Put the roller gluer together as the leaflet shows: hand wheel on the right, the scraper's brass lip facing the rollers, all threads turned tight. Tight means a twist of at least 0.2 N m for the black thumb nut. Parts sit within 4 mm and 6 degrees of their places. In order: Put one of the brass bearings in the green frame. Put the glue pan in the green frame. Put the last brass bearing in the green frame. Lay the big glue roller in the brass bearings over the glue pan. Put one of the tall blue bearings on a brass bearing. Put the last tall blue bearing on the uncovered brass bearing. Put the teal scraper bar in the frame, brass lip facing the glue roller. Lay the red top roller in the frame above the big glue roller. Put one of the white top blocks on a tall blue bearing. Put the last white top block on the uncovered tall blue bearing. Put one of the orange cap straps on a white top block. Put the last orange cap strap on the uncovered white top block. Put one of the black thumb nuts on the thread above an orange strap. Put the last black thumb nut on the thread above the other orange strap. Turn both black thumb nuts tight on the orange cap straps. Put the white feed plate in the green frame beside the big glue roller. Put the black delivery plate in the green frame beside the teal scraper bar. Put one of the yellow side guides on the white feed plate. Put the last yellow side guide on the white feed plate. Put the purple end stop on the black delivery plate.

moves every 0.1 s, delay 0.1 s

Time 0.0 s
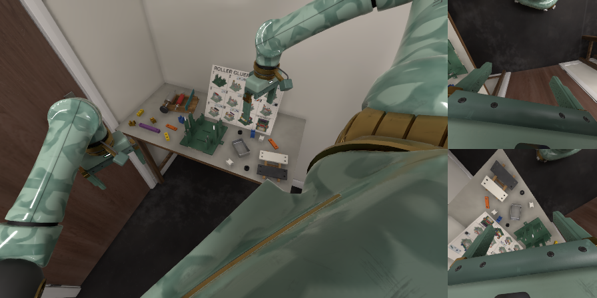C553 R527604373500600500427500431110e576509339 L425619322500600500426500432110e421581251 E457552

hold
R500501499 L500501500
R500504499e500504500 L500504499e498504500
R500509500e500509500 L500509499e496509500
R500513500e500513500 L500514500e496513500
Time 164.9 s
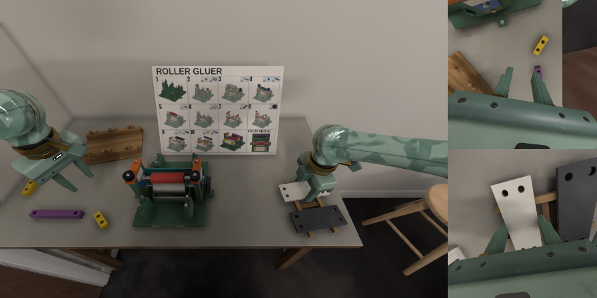C549 R560630323500600501516501401055e615554281 L407604315500600500454500411035e364540258 E500549

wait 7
R499491499
R496481497
R486477489500501500500
R475477481
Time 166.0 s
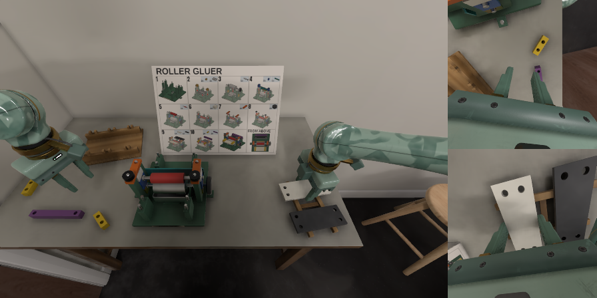C549 R559626323499600501516501401055e615552281 L407604315500600500454500411035e364540258 E500549

R463477476499502500500
R455478474499502500500
R450479474500502500500
R449479476500503500500
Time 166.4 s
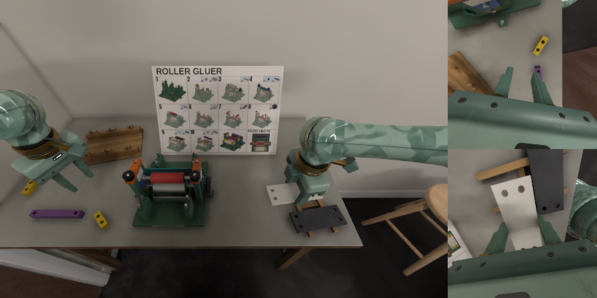C549 R544617313500600501513501401055e610548287 L407604315500600500454500411035e364540258 E500549

R447479480499503501500
R446480482499503501500
R445480485500503500500
R444480487500503500500
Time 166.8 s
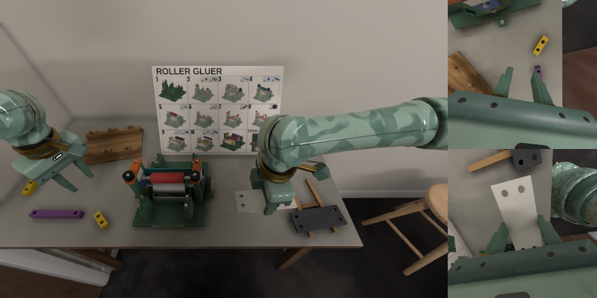C549 R521608304500600500509501400055e592542300 L407604315500600500454500411035e364540258 E500549

R444481490500503501500
R444481493500502501500
R443481497500502501500
R442482500500503501500
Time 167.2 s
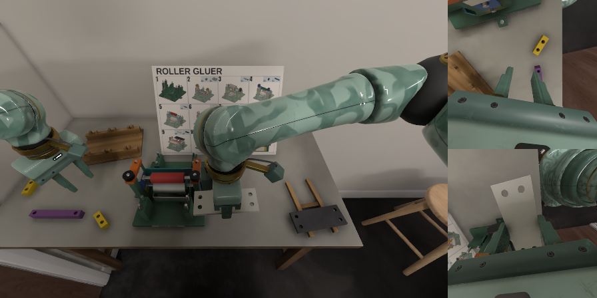C549 R496599299501600500505500400055e566534307 L407604315500600500454500411035e364540258 E500549

R442484504500503501500
R444486508
R453490510501502501500
R463497511
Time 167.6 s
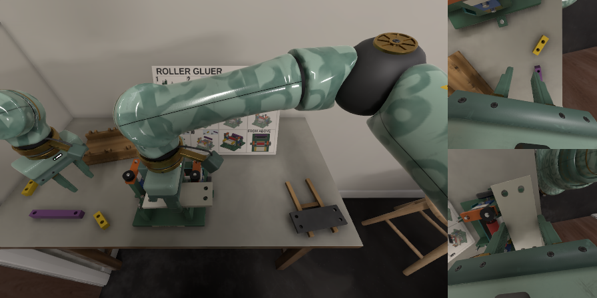C549 R471593301501600500501500400055e542529306 L407604315500600500454500411035e364540258 E500549

R478507509
R490517505
R497526503
R500530501500500501500
